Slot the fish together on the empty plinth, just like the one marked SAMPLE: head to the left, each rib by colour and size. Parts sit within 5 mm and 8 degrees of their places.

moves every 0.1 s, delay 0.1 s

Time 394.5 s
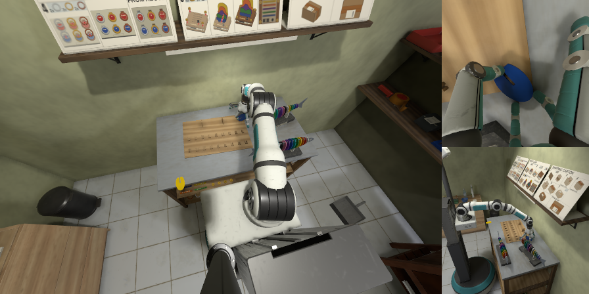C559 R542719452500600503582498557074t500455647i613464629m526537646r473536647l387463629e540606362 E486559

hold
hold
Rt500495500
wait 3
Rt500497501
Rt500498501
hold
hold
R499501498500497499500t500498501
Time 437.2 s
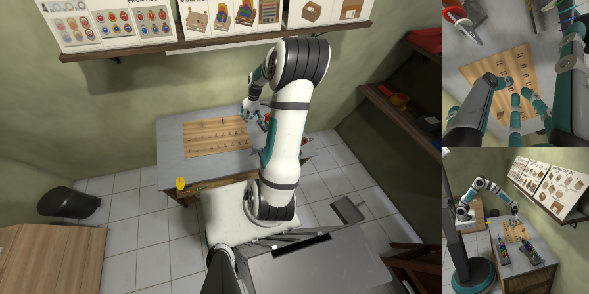C559 R536672400499600492412495454021t500481646i609465633m511515647r489515646l388464629e537545326 E486559

R454506475509492498500
R455506474511490496500
R455507473512489495500
R455508473513488496500
R457508473513488496500
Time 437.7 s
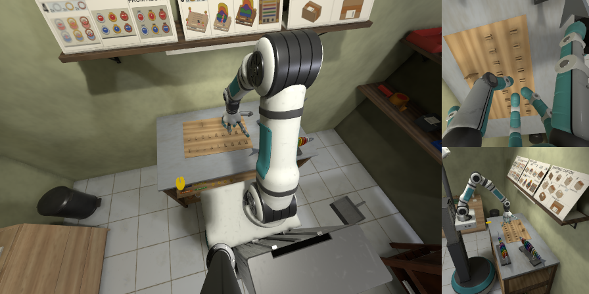C559 R511677387506599511421511440021t500481646i609465633m511515647r489515646l388464629e525538314 E486559

R461508474512489496500
R465507475511490496500
R467507476511490496500
R469508476510490497500
R470508476510491497500
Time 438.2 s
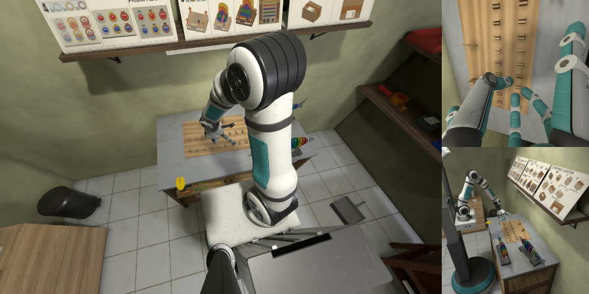C559 R490681374510593534437532430021t500481646i609465633m511515647r489515646l388464629e515537306 E486559

R468508474511491496500
R466509471512489496500
R464511469513488496500
R464512466513488495500
R465513464513488495500
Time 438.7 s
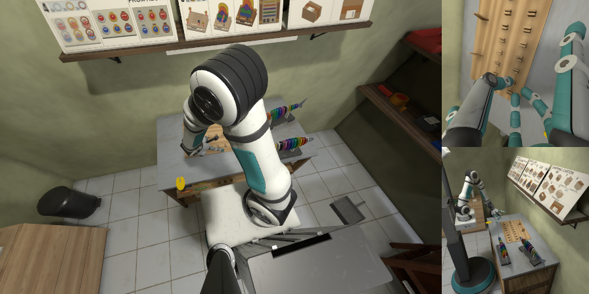C559 R470687359508583556456553428021t500481646i609465633m511515647r489515646l388464629e497542300 E486559

R467513463513488496500
R469514461513488496500
R471516460513488495500
R474517459513488495500
R477518457513488495500
